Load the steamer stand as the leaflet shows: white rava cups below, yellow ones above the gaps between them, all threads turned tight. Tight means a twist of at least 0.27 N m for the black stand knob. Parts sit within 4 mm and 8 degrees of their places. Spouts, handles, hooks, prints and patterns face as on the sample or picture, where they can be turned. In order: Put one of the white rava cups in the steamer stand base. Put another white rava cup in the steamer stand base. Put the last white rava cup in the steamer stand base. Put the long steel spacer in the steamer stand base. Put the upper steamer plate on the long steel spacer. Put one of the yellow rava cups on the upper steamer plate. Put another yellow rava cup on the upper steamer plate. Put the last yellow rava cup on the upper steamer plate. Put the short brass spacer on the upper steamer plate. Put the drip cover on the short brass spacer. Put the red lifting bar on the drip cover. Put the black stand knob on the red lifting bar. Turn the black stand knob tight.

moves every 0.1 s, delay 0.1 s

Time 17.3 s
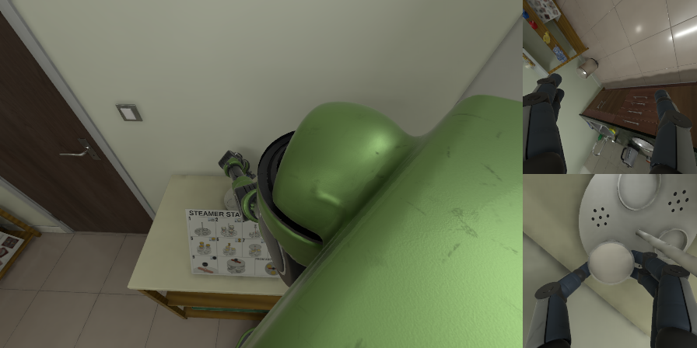C548 R477726433500600500443500418043t500471645i512533647m488528646e495632347 L321674169442581498566546440126t500575645i512426647m488426647e424648187 E440549

R501509498
R501505498
hold
hold
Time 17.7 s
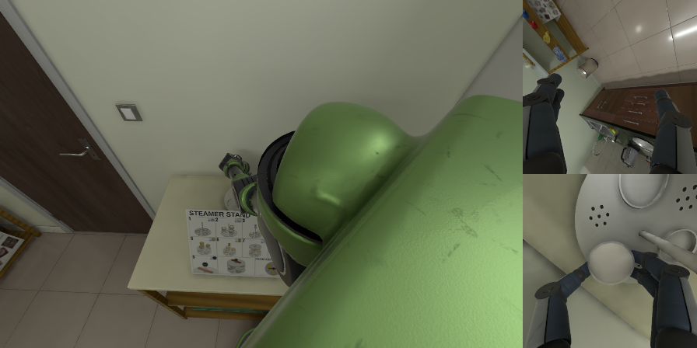C548 R477729433500600500443500418043t500471645i512533647m488528646e494629349 L321674168442581498566546440126t500575645i512426647m488426647e424648187 E440549

hold
hold
hold
Rt500509498i500487497m500495500
